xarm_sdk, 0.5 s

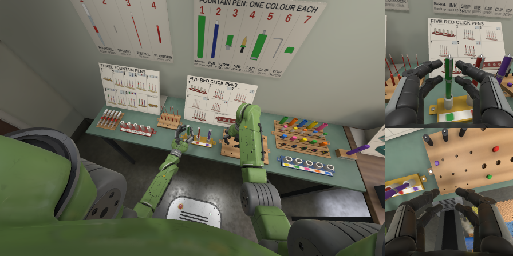R 487 -127 121, 0 0 -100, -21 -98 0, 30, tips 18 -25 146, 18 21 147, -18 21 147, -18 -21 147. L 518 137 103, 99 -15 -2, -15 -99 0, 25, tips 18 20 147, 18 -21 146, -18 -20 146, -18 20 147. Base. Camera 99 15 838, 51 11 -85, 22 -98 0
right.set_servo_cartesian([486.6, -127.2, 121.2, -179.8, 0.2, -12.2])
right.set_gripper_position(203)
right.move_thumb(18.3, -25.3, 146.4)
right.move_index(18.4, 20.9, 146.6)
right.move_middle(-18.4, 20.8, 146.6)
right.move_ring(-18.4, -21.3, 146.7)
left.set_servo_cartesian([518.2, 136.9, 102.7, -178.0, -89.1, -10.5])
left.set_gripper_position(169)
left.move_thumb(18.2, 20.4, 146.9)
left.move_index(18.4, -20.7, 146.4)
left.move_middle(-18.4, -20.4, 146.5)
left.move_ring(-18.4, 20.5, 146.6)
base.move(0.0, 0.0, 0.0)

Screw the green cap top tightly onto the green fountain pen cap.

right.set_servo_cartesian([480.3, -166.0, 99.1, -180.0, 0.1, -8.7])
right.set_gripper_position(126)
right.move_thumb(18.3, -20.2, 145.9)
right.move_index(18.4, 17.1, 145.5)
right.move_middle(-18.4, 16.3, 146.0)
right.move_ring(-18.4, -16.2, 145.5)
left.set_servo_cartesian([518.0, 136.8, 102.3, -177.5, -89.0, -11.0])
left.set_gripper_position(165)
left.move_index(18.4, -20.8, 146.3)
left.move_middle(-18.4, -20.3, 146.5)
left.move_ring(-18.4, 20.4, 146.7)
base.move(0.0, 0.1, 0.0)
